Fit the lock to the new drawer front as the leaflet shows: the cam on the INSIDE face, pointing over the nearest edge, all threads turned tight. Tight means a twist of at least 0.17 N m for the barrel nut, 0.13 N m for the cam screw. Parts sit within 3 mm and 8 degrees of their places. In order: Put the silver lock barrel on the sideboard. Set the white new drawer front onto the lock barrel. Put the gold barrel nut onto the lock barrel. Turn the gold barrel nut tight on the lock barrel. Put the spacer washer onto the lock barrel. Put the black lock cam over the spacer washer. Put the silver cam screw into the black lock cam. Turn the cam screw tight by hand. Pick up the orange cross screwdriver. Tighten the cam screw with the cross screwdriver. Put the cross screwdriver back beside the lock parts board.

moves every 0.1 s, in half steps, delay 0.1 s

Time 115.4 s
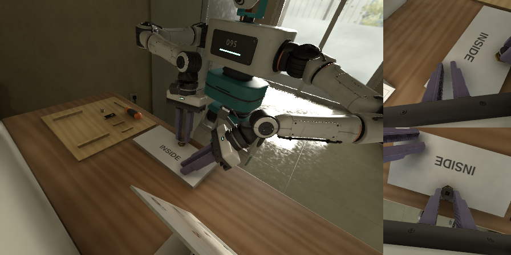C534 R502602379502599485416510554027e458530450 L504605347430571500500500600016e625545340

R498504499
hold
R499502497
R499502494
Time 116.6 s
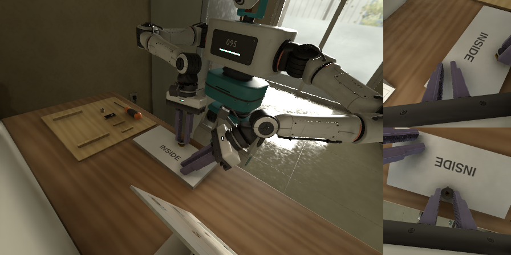C534 R502603378502599486416509554027e459531449 L504605347430571500500500600016e625545340

R499502497503500499500
hold
hold
R498504499507500500500
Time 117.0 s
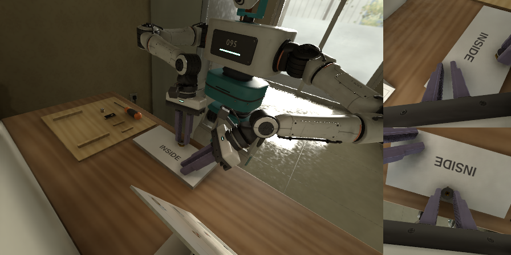C534 R502603378502599488416508554027e459531448 L504605347430571500500500600016e625545340

R500504500513500502500
R500506500513496502500
R500504500512494501500
hold
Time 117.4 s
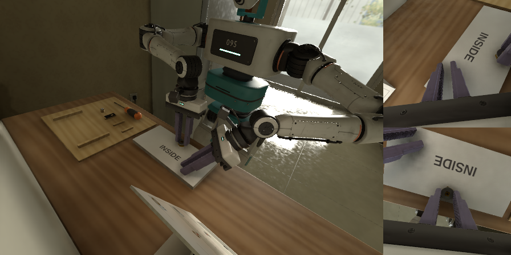C534 R502604378502600498415503553027e463531444 L504605347430571500500500600016e625545340

R500502500503498499510
R500502500500500500508
hold
hold
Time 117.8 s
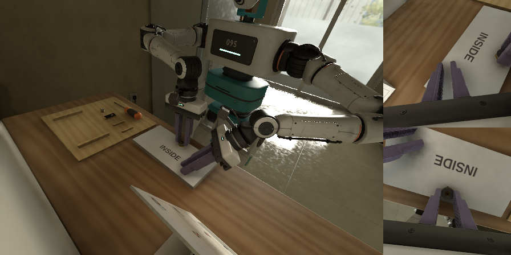C534 R502604378501600498415502552027e463531444 L504605347430571500500500600016e625545340

hold
hold
R498496499
R498476499
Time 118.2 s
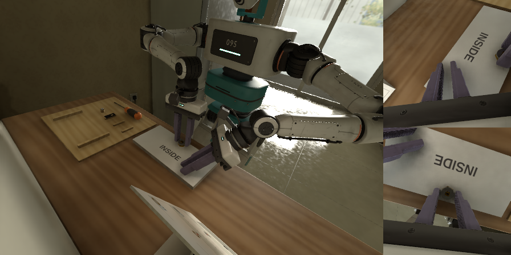C534 R502604378502600498415502552035e463531444 L504605347430571500500500600016e625545340

R493456503
R464454517500502500500
R430466534
R405482546501504498500
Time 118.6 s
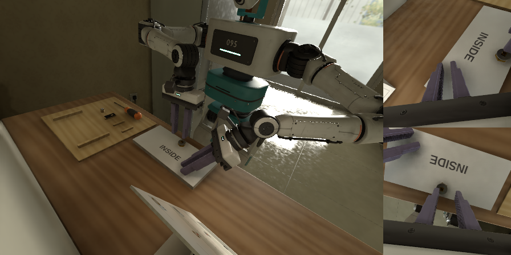C534 R497596381501600498415502553035e461527446 L504605347430571500500500600016e625545340

R396494552503506499500
R393500553502506501500e454492573
R393502553502506501503
R392500554502506501500
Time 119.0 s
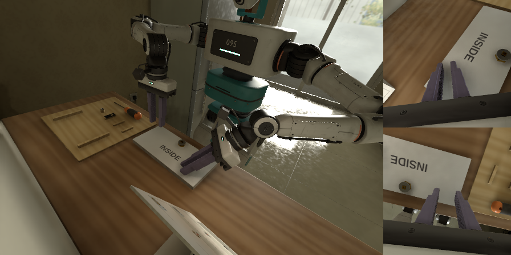C534 R475594392501600498417502556035e450525462 L504605347430571500500500600016e625545340

R392500554502506501500
R392502554502504501500
R393502553502504501500
R392500551502506501500
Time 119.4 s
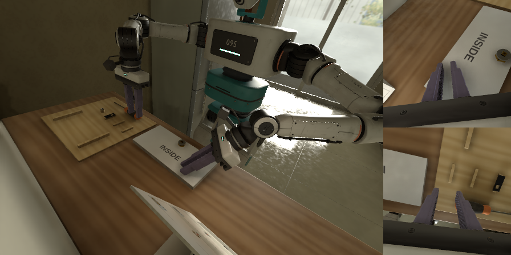C534 R448594406501600499420501560038e442526481 L504605347430571500500500600016e625545340

R393500553502506501500
R401506548503506502500
R416512541
R446524526502502501500
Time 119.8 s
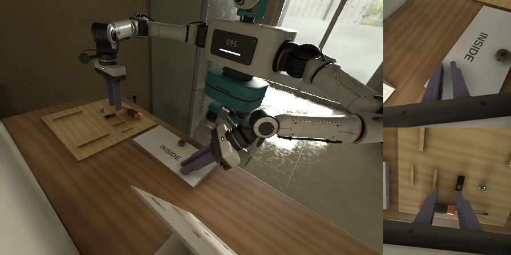C534 R427595416501600500422500563038e440527490 L504605347430571500500500600016e625545340

R476536510
R493528503
hold
hold
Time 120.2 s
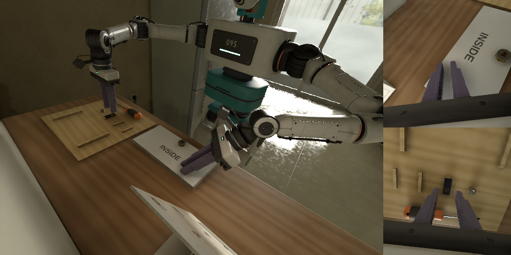C534 R424600418500600500422500563038e440529491 L504605347430571500500500600016e625545340

hold
R501514498499502502495
R501526498
R501526498500500500500
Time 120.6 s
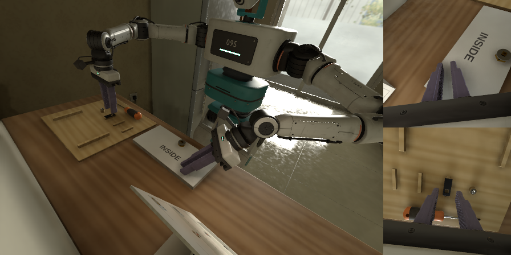C534 R424603418500600500423500564038e440530491 L504605347430571500500500600016e625545340

R501520498
R501518498500500500495
R498516499
R498510499
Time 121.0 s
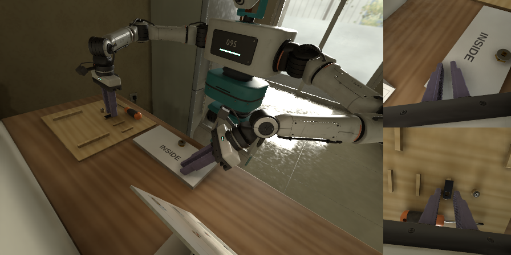C534 R424606418500600500423500564028e440532491 L504605347430571500500500600016e625545340

hold
hold
R500500500500500500495
hold
